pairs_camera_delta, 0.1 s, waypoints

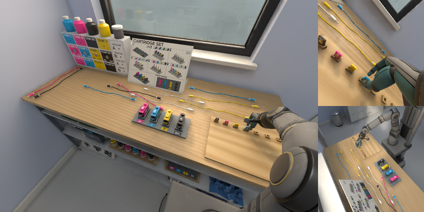R 440 100 614, 0 70 72, 44 -64 63, 8, tips 13 25 104, 13 54 105, 5 36 63. Base. Camera 553, 0 -70 -72

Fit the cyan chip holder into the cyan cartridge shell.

position x=+0 y=+0 z=+0 rotation rx=+0.1 ry=+0.3 rz=+0.2 grip=-8 thumb thumb_x=+0 thumb_y=+6 thumb_z=+0 index index_x=+1 index_y=-7 index_z=+0 middle middle_x=+0 middle_y=+0 middle_z=+0 | base forward=+0 left=-1 turn_left=+0.0
